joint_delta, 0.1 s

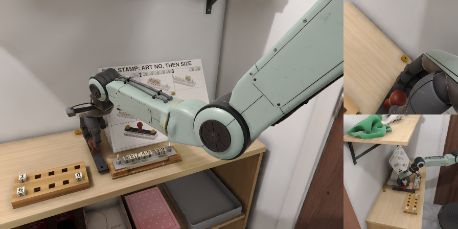R joints -48 27 68 -11 -60 19, 553 498 64, 0 0 -100, 85 53 0, 23, tips 19 33 148, 31 77 150, 8 75 149, -14 48 76. Torso joints 731. Camera -139 291 508, 89 -6 -45, -6 -100 3

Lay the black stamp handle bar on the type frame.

R511496557539456433485t502518495i498490497m499492497r500500498
